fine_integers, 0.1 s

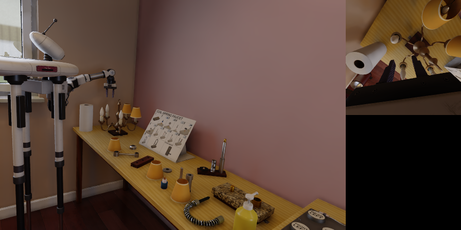R 843 0 349, 2 1 -100, 43 -90 0, 45. Base. Camera -954 -1341 637, 92 35 -19, 37 -92 9
84301,47,34879,-30581,-6966,-279,4465,0,0,0

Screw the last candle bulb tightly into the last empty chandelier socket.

82339,-3266,36789,-29920,-9628,-166,4465,1,0,0
